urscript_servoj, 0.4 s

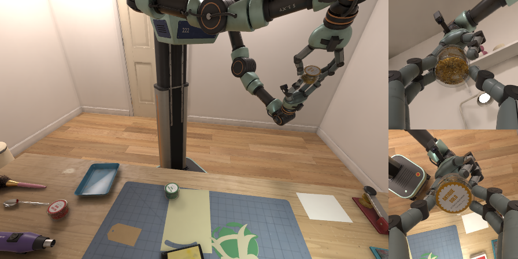R joints 73 -19 34 26 -111 -10, 616 59 427, -23 44 -87, 81 58 8, 46, tips 0 -32 145, 12 33 146, -12 30 146. L joints 28 -5 39 150 -90 -82, 603 78 396, 33 -45 83, -36 -87 -33, 42, tips 0 29 145, 12 -29 146, -12 -30 146. Torso joints 834. Camera 828 -587 542, -66 55 -51, 62 78 4
servoj([1.2786, -0.3281, 0.5899, 0.4506, -1.9372, -0.1698]) # right
rq_move(162) # right
set_thumb([0.000, -0.032, 0.145]) # right
set_index([0.012, 0.033, 0.146]) # right
set_middle([-0.012, 0.030, 0.146]) # right
servoj([0.4886, -0.0951, 0.6736, 2.6166, -1.5682, -1.4307]) # left
rq_move(170) # left
set_thumb([0.000, 0.029, 0.145]) # left
set_index([0.012, -0.029, 0.146]) # left
set_middle([-0.012, -0.030, 0.146]) # left
set_torso([0.834])

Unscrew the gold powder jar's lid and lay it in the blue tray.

servoj([1.3294, -0.3269, 0.5007, 0.4599, -1.9021, -1.0680]) # right
rq_move(192) # right
set_thumb([0.000, -0.001, 0.134]) # right
set_index([0.012, 0.005, 0.138]) # right
set_middle([-0.012, 0.006, 0.138]) # right
servoj([0.4881, -0.0949, 0.6732, 2.6097, -1.5703, -1.4308]) # left
rq_move(201) # left
set_thumb([0.000, -0.003, 0.132]) # left
set_index([0.012, -0.004, 0.139]) # left
set_middle([-0.012, -0.004, 0.139]) # left
